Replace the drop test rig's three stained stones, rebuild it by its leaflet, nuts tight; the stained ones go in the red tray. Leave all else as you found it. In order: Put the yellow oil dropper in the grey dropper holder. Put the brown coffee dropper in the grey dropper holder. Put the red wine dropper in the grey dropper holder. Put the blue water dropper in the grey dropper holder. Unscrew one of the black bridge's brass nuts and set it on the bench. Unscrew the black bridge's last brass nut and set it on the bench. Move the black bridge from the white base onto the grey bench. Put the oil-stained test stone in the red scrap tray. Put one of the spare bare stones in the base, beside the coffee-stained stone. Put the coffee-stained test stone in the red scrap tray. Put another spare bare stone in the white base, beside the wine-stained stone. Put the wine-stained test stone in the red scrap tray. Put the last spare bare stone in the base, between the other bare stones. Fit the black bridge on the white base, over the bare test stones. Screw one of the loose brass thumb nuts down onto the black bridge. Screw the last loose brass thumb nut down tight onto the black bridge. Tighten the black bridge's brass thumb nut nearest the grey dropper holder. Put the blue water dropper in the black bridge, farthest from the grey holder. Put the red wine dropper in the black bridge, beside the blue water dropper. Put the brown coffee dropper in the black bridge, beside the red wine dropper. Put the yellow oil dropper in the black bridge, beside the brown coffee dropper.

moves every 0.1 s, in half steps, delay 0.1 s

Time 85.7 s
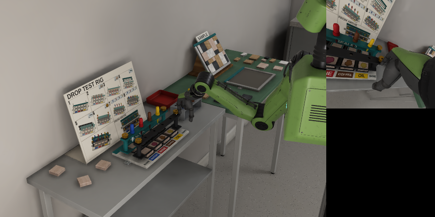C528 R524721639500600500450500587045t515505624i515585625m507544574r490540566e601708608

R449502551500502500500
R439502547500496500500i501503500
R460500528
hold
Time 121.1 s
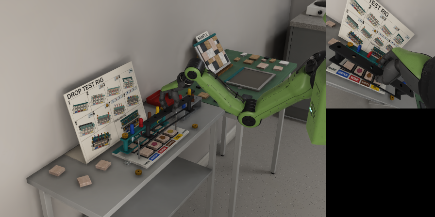C528 R506701617500600500422500563023t515528624i523565625m506566625r490543556e584697596

R496500498 B514500538
B520501550
R494500496 B524501560
B527501566
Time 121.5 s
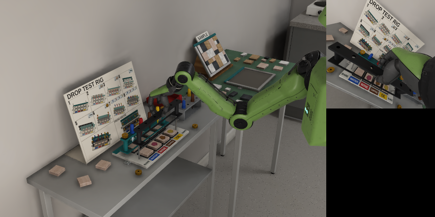C528 R491701602499600500416499554023t514528624i523565625m506566625r490543556e571697589

B527501570
B527502572
R500498498 B526501569
B523501561
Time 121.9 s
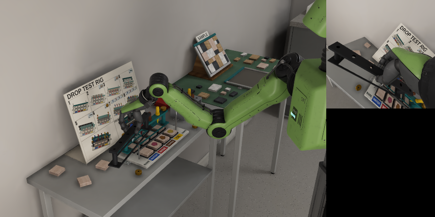C528 R466701570500600500407500536023t514528624i523565625m506566625r490543556e547697573

Rt502519495m500490496 B518501550
R504496502 B513501538
B507500522
R504496502
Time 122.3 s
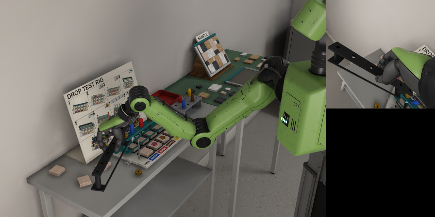C528 R452701543500600500403500522023t514528624i523565625m507566625r490543556e532696559

R504498504
hold
hold
hold
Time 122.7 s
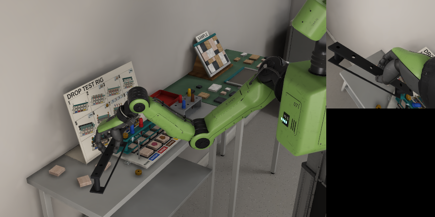C528 R451701542499600500402500522023t515528624i523565625m507566625r490543556e531697558

hold
hold
hold
R500530508500502500500
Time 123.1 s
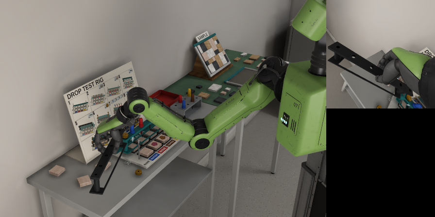C528 R451701541500600500402500521023t515528624i523565625m507566625r490543556e531697558

R499564516500506500500t503519494
R501592524500508498500
R501594526500506500500
R501592522500504500500
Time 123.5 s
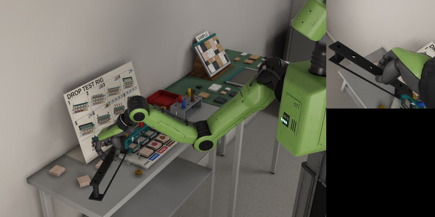C528 R451712544500600500403500524023t516528624i523566625m507566625r490543556e535700560

R499582516
R500564508
R500546502500498502500
R502524500
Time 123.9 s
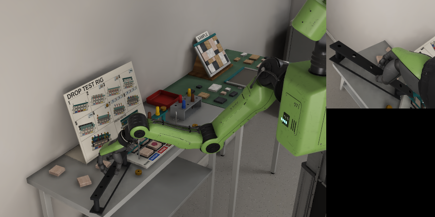C528 R451729548500600500403500526023t516528624i523566625m507566625r490543556e541705563

hold
hold
hold
Rt501514496i499493498m499492497
Rt500505499i500498499m500497499
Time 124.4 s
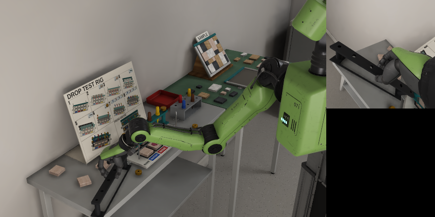C528 R451732548500600500403500525024t516527624i524567625m507566625r490543556e543706563

Rt500499500i500501500m500501500
Rt500498500i500502500m500502500
Rt500497500i500503500m500503500
Rt500496500i500504500m500504500
Rt500494500i500505500m500506500r500498504
Rr500499505
Rt499497500r500499505
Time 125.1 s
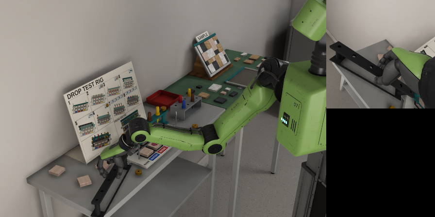C528 R451732548500600500403500525035t516522624i524572625m507571625r490542557e543706563

Ri500501501r500499506
hold
Rr500499504
hold
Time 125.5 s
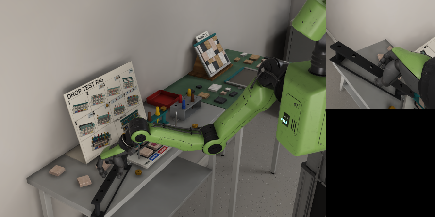C528 R451732548500600500403500525040t515519624i524574626m507574625r490541564e543706563

hold
R500472498t500495500i500505500m500505500
R500444496500502500500
R499422482500498500500
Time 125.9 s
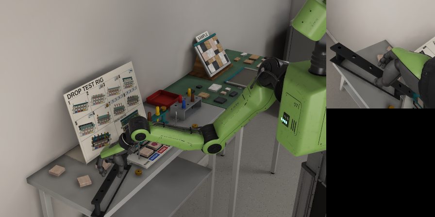C528 R451729548499600500403500525045t515517624i524577626m507577625r490540566e542705563

R498422468500494498500
R498428464500490498500
R498442472500492500500
R499468484500494500500
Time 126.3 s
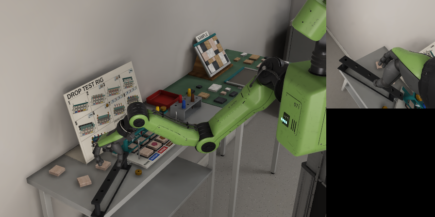C528 R451714542500600500402500521049t515514624i524579626m507579625r490540566e536701560

R500488494
hold
hold
B500500499
B499500493
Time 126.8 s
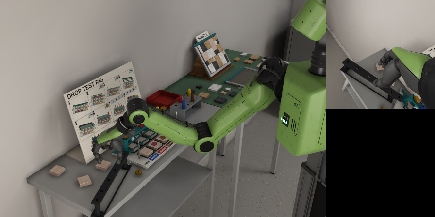C528 R451711541500600500402500519049t515514624i524579626m507579625r490540566e535700558

B496500482
B493500467
R504498504 B490500454
B488501443
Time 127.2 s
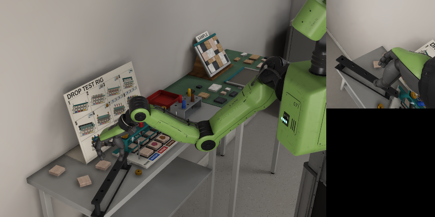C528 R453711549500600500403500524049t515514624i524579626m507579625r490540566e538700562

R502498502500502500500 B486501434
B484501427
R500500502 B483501423
R502500500 B483501420
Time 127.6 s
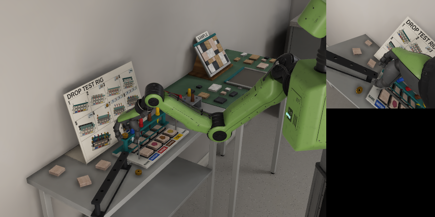C528 R467711580500600500409500542049t515514624i524579626m507579625r490540566e553700578

B483501420
B483501422
B484501427
B486501435
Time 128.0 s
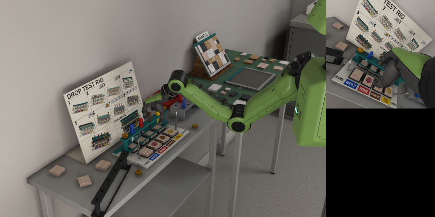C528 R493711614500600500421500561049t515514624i524579626m507579625r490540566e576700593

B488501444
B491501455
B494501469
R496500498 B496500482
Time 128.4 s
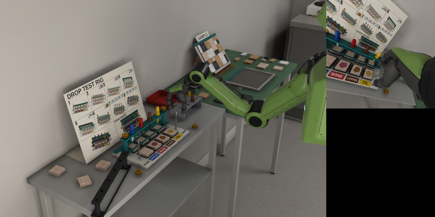C528 R516711635500600500432500573050t515514624i524579626m507579625r490540566e594700601

hold
R496500498500498500500
hold
hold
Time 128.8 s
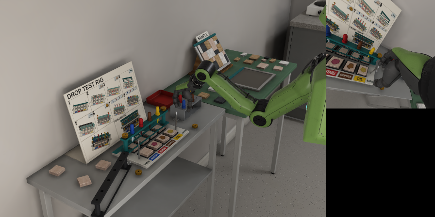C528 R521711639500600500434500575050t515514624i524579626m507579625r490540566e598700601

hold
R484524497502490500500
R466550494506480500500
R454572491508472498500
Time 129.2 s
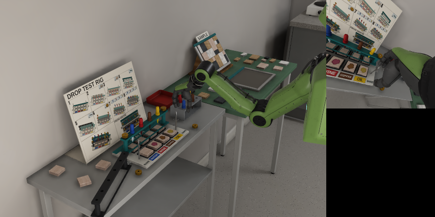C528 R519712639500600500432500574050t515514624i524579626m507579625r490540566e598700601

R452576491508472498500
R462578496506478498500
R476576501504486500500
R486568503
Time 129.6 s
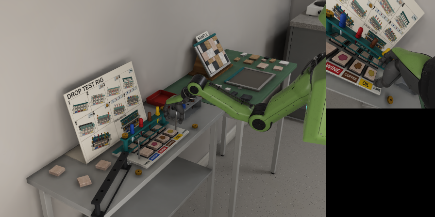C528 R511728637501600506420498560050t515514624i524579626m507579625r490540566e596702596

R490558505500496502500
R492546504
R494534504
R496518502
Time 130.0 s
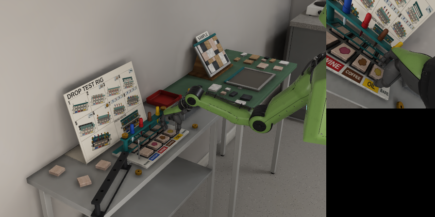C528 R508740638500600506418497557049t515514624i524579626m507579625r490540566e596703595

R500506500
Rm500502500
hold
Rt500506500i500495499
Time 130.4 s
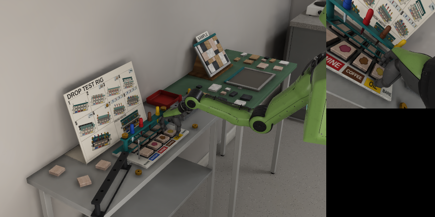C528 R508742638500600506418496557050t515514624i524579626m507579625r490540566e596703595

Rt500506500i500494499m499500500
Rt500505500
Rt500504500i500501500
Ri500498500m500499500
Rt501509498i499495499m500496499r500500498
Rt501505499i499495500m500496500r500500497
